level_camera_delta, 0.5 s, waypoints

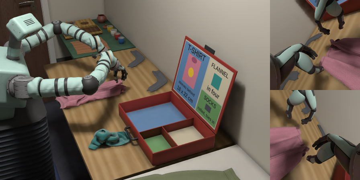R -108 1006 1814, 0 100 0, 69 0 72, 33, tips 13 17 104, 18 62 105, 3 62 105. L -156 1005 1932, 0 100 -1, -100 0 3, 36, tips 13 -15 104, 18 -64 105, 3 -64 106. Base. Camera 1882, -1 51 86, 100 2 0

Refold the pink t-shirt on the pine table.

R499518500500499500510t500495500i500505500m500505500 L505521499499500500506t500503500i500497500m500497500 B500500500
